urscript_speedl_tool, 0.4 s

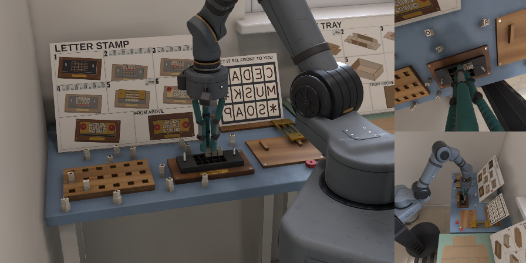R 16 597 1192, 0 100 0, 78 0 63, 14. Base. Camera 658, -1 43 91, 100 2 0

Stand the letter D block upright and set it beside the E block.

speedl(in_tool([0.000, 0.000, 0.002, 0.00, 0.00, 0.00]), a=5)
rq_move(204)
set_base([0.000, 0.000, 0.000])
